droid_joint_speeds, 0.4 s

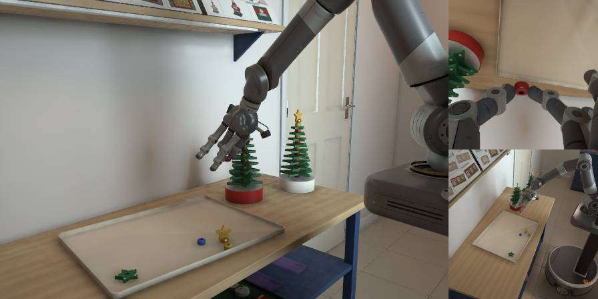R joints -44 20 -28 115 12 23 -104, 630 187 227, 46 10 -88, -22 98 0, 17, tips 0 -24 175, 30 95 176, 0 16 178, -30 103 173. Torso joints 731. Base. Camera -318 916 482, 78 -59 -20, -60 -80 -1

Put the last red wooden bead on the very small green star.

[0.22, -0.06, -0.14, -0.33, -0.05, 0.48, -0.38, 0.99, 0.000, 0.000, 0.000, 0.000, 0.000, 0.000, 0.000, 0.000, 0.000, 0.000, 0.000, 0.000, 0.002, 0.000, 0.000, 0.000]
